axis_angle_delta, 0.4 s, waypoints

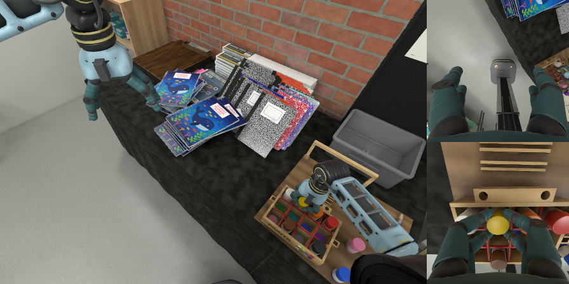R 344 -399 69, 2 -1 -100, -81 -59 -1, 14, tips 19 -15 130, 19 15 130, -19 14 130, -19 -14 130. L 503 97 486, 0 0 -100, 0 -100 0, 112, tips 19 66 131, 19 -66 131, -19 -66 131, -19 66 131. Base. Camera 128 -17 779, 62 -14 -78, -21 -98 0

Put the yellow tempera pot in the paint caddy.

right position: 0.0 0.0 -0.1; gripper: 2.7; thumb: 0.0 -0.7 0.0; index: 0.0 0.7 0.0; middle: 0.0 0.8 0.0; ring: 0.0 -0.8 0.0
left position: 0.0 0.0 0.0
base: 0.0 0.0 0.0
